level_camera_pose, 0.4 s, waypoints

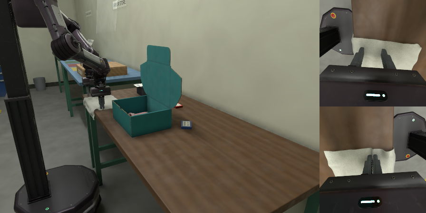R -351 432 1242, 0 100 0, -90 0 -44, 2. L -473 417 1462, 0 100 0, 88 0 47, 44. Base. Camera 446, 0 33 94, 100 0 0
R412608560500600500410500456002 L382604616500600500588500547044 B500500500

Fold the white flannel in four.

R412609560500600500410500456001 L382608616500600500588500547044 B500499500
